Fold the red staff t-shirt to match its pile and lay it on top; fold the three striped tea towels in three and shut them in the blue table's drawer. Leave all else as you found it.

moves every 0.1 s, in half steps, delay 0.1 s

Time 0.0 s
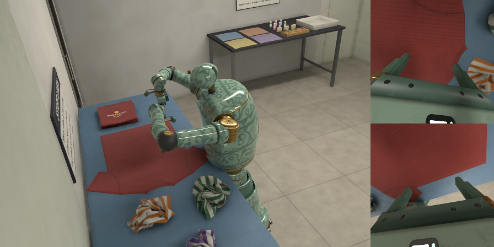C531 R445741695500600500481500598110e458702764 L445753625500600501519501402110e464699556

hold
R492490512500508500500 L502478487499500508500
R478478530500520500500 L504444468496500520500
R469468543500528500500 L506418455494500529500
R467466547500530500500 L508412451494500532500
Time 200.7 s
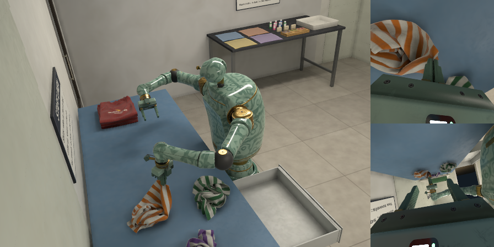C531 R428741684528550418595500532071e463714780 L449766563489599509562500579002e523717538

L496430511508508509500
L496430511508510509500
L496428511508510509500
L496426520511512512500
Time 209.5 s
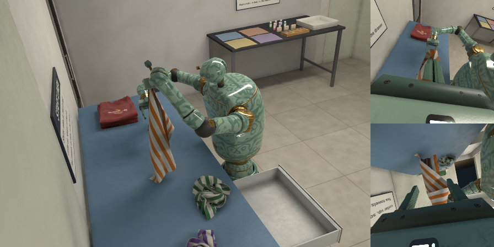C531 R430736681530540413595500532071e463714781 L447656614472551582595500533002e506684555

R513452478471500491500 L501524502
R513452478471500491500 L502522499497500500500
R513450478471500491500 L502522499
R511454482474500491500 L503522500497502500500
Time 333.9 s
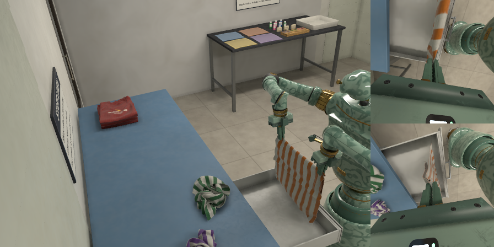C531 R603735595506598484595500533004e604691675 L626735526494598516594500533003e675698464

hold
hold
hold
hold
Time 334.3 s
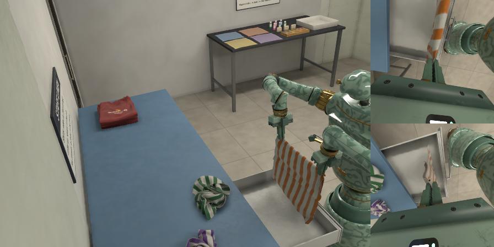C531 R603735595506598484595500533004e604691675 L626735526494598516594500533003e675698464

hold
hold
hold
hold
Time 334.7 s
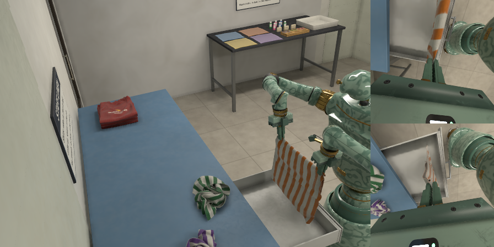C531 R603735595506598484595500533004e604691675 L626735526494598516594500533003e675698464

hold
hold
hold
hold
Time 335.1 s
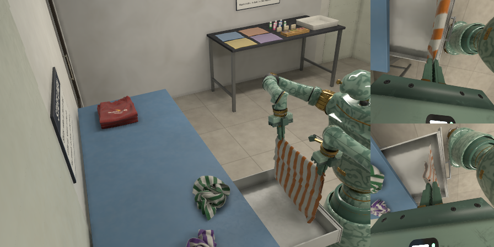C531 R603735595506598484595500533004e604691675 L626735526494598516594500533003e675698464

hold
hold
hold
hold
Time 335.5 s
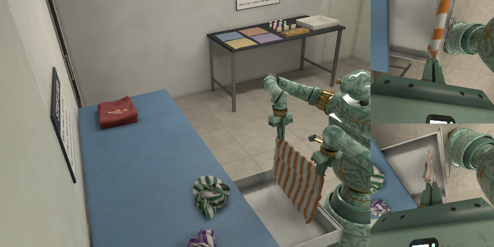C531 R603735595506598484595500533004e604691675 L626735526494598516594500533003e675698464

hold
hold
R489508496 L490506495
R479516492 L479516492
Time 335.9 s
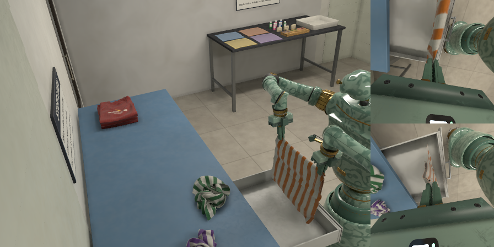C531 R602735595506598483595500533004e604691675 L626735526494598516594500533003e675698464

R474520491 L474520491
R474520491 L474520491500502500500
R475520493 L475518493
R474522491 L474520491
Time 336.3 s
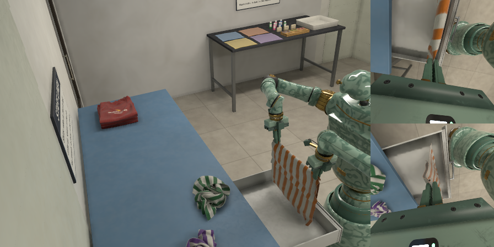C531 R597740593506598484595500533004e603693673 L621740524494598516595500532003e674700464

R468530491501500502500 L468530488
R463538488 L461540486
R458544486 L458544486499500498500
R456544486501500502500 L458544486
